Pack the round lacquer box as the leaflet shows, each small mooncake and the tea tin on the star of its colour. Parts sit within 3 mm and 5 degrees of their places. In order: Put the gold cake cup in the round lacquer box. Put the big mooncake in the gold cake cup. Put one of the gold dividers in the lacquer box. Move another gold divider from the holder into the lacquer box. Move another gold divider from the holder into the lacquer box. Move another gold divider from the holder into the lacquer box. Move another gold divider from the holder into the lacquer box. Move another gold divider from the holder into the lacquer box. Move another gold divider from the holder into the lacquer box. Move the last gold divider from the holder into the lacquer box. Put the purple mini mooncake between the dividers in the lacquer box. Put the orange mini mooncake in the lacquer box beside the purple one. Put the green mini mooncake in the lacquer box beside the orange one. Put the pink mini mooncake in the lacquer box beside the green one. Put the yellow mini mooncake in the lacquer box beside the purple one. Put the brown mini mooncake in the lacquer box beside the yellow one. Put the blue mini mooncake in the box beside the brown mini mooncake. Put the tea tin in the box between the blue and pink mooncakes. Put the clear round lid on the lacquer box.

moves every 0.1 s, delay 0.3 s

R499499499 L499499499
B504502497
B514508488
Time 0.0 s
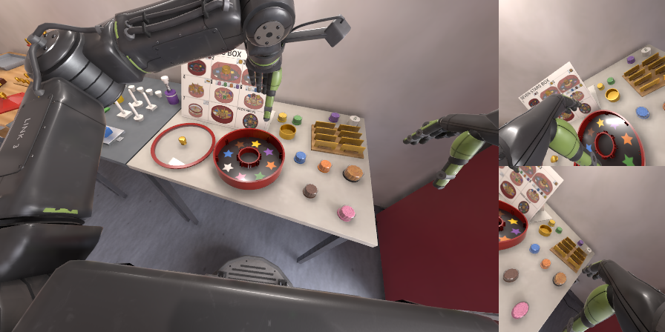C553 R594567306500600500510500599096t515488623i521606624m504606625r487607622l472604602e636549227 L514561346500600500489500401096t515512623i521394624m504394625r487393622l472396602e435529317

B528516478
B540523469
B546526464
B547526463
B543524467
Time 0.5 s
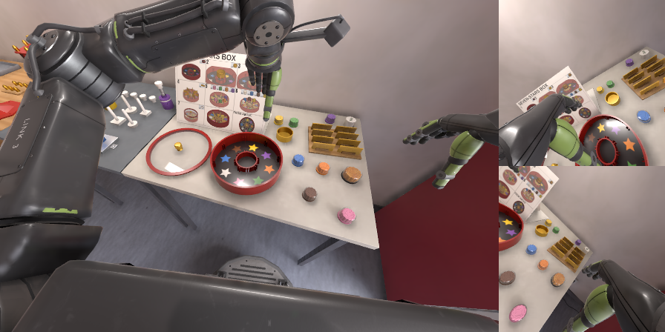C553 R594567307499600501510499599096t515488623i521606624m504606625r487607622l472604602e636549229 L513560346499600500489500401096t515512623i521394624m504394625r487393622l472396602e434530316

B533518474
R501498495 B520511484
hold
hold
hold
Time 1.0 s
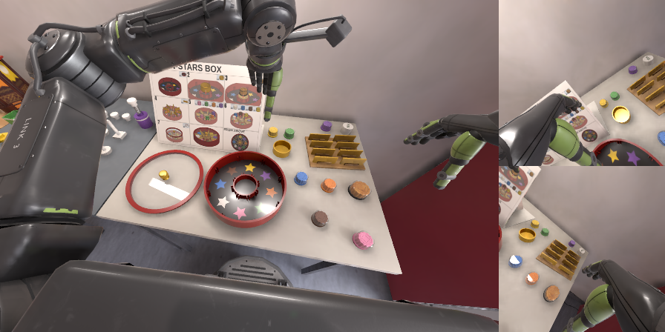C554 R595567305500600500510500599096t515488623i521606624m504606625r487607622l472604602e637550225 L514561345500600499489499401096t515512623i521394624m504394625r487393622l472396602e436529313

hold
hold
hold
hold
hold
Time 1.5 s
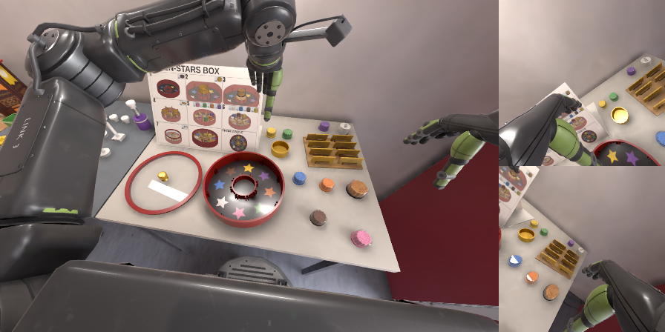C553 R594567306500600500510500599096t515488623i521606624m504606625r487607622l472604602e636550228 L514560346499600500489500401096t515512623i521394624m504394625r487393622l472396602e435529318

hold
hold
hold
Li499500500m500510500r500504501
Li497500500m500534493r500524499l501512505
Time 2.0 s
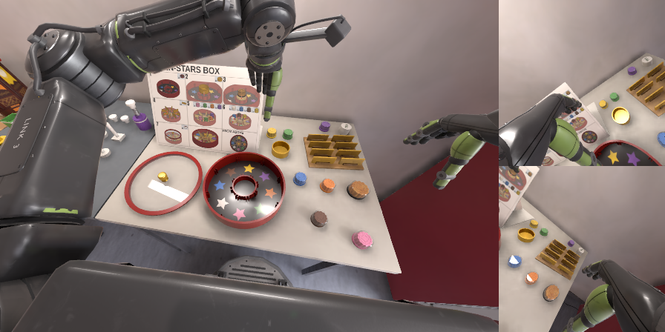C553 R594567306500600500510500599096t515488623i521606624m504606625r487607622l472604602e636550227 L514560346500600500489500401096t515512623i521394624m504394625r487393622l472396602e435529317

Li495500500m501555471r501558481l504543504
Li495500500m502548457r502559455l507562480
Lm502525462r503536450l505549456
Lr501510469l503521458
Lm500502493r501501490
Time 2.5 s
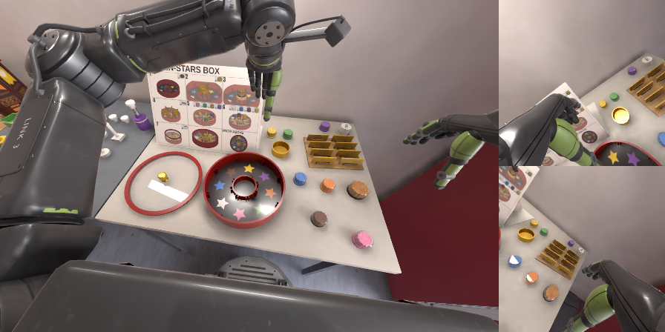C553 R594567306500600500510500599096t515488623i521606624m504606625r487607622l472604602e636549227 L514561346500600500489500401079t515512623i517395624m505442607r488439612l474427609e435529317

Lm500501495r500500498
Lr500500498l501500498
Rm500497500 Lr500500498l501500498
Ri498500500m500480498r500487501l500497502 Lr500500498
Ri496500500m501453483r500460494l502476507 Lr500500498l500499499
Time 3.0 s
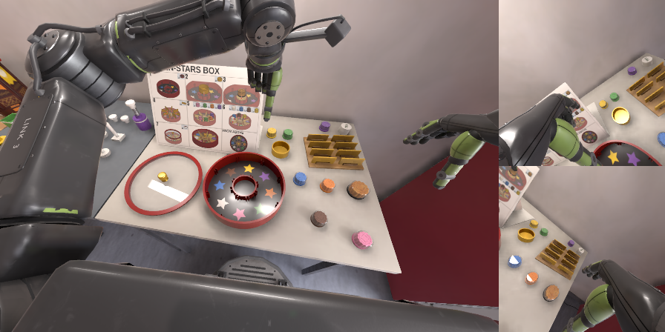C553 R594567306500600500510500599096t515488623i521606624m504606625r487607622l472604602e636549227 L514561346500600500489500401072t515512623i515395624m506457576r490461570l479462562e435529317

Ri495500500m502445459r502440468l506444494
Rm502462455r503450451l507440465 Ll500499499
Ri498500500m501486468r503477455l504464454 Lr500499499
Rl501492468
Rl500501486
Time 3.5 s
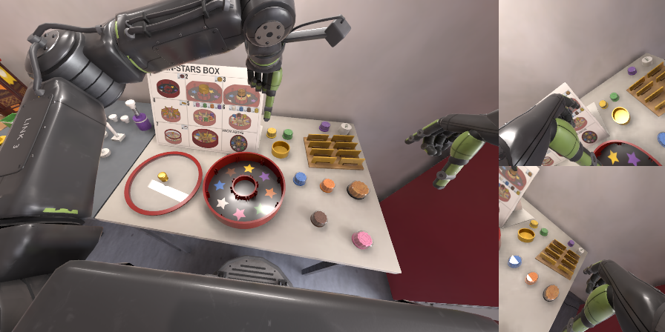C553 R594567306500600500510500599075t515488623i517605624m505550596r488551602l476559604e636549227 L514561346500600500489500401072t515512623i515395624m506457574r490461567l479461560e435529317

Rr500500497l501501494
hold
hold
hold
hold
